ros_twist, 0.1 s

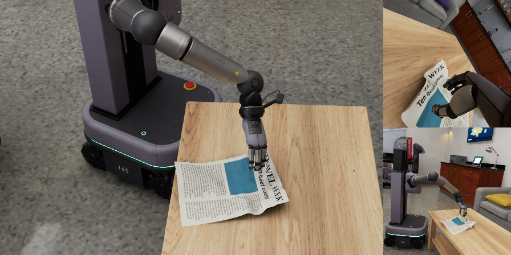R 574 -303 507, -3 -5 -100, 62 -78 2, 44, tips 13 12 105, 18 65 105, 3 70 105, -10 67 102. Camera 1108 -1379 1699, -42 61 -67, 85 53 -5

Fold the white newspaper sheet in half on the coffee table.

twist: {linear: {x: -0.020, y: -0.005, z: -0.055}, angular: {x: -0.02, y: 0.03, z: 0.00}}
gripper: {position: 0.040}
thumb: {thumb_x: 0.000, thumb_y: 0.014, thumb_z: 0.000}
index: {index_x: 0.000, index_y: 0.000, index_z: 0.000}
middle: {middle_x: 0.000, middle_y: 0.000, middle_z: 0.000}
ring: {ring_x: 0.000, ring_y: 0.000, ring_z: 0.000}
